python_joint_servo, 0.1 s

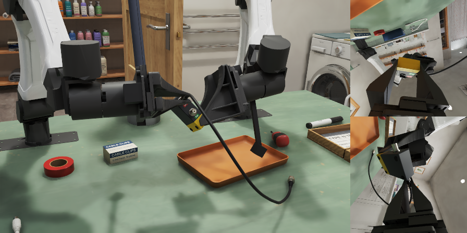R joints 16 16 124 -52 23 64, 401 -26 193, 13 99 1, -46 5 89, 10. L joints 22 7 133 -32 25 -45, 387 14 135, 3 -99 -13, 88 -3 48, 50. Camera 956 -243 384, -88 32 -35, 34 94 1
right.servo_j([0.271, 0.287, 2.158, -0.907, 0.401, 1.119])
right.gripper.move(0.010)
left.servo_j([0.388, 0.116, 2.325, -0.555, 0.442, -0.787])
left.gripper.move(0.050)

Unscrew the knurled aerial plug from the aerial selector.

right.servo_j([0.270, 0.287, 2.158, -0.934, 0.395, 1.137])
right.gripper.move(0.000)
left.servo_j([0.388, 0.119, 2.325, -0.582, 0.432, -0.774])
left.gripper.move(0.040)
